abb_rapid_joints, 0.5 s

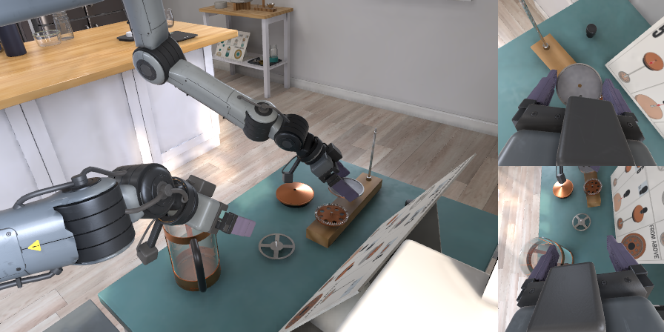R joints 0 29 -51 113 -34 -36 21, 277 56 214, 19 69 -70, 97 -26 0, 94. L joints -15 17 -3 85 9 -31 28, 443 409 84, 63 25 -73, 36 -93 -1, 88. Torso joints 672. Base. Camera 528 -390 636, -34 77 -53, 93 37 -6
T_ROB_R: MoveAbsJ [0.4,28.9,-51.0,112.6,-34.1,-36.2,20.9], vmax, fine, tool0;
T_ROB_R: g_MoveTo 94.0;
T_ROB_L: MoveAbsJ [-15.3,17.3,-3.4,84.5,8.7,-30.9,27.6], vmax, fine, tool0;
T_ROB_L: g_MoveTo 87.7;
Set_torso [672.1];
Set_base [0.0,0.0,0.0];

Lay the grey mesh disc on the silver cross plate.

T_ROB_R: MoveAbsJ [0.4,28.9,-51.0,112.7,-34.0,-36.3,21.0], vmax, fine, tool0;
T_ROB_L: MoveAbsJ [-27.1,21.9,-11.1,96.5,1.6,-25.9,22.2], vmax, fine, tool0;
T_ROB_L: g_MoveTo 78.0;
Set_base [-0.1,-0.3,0.0];
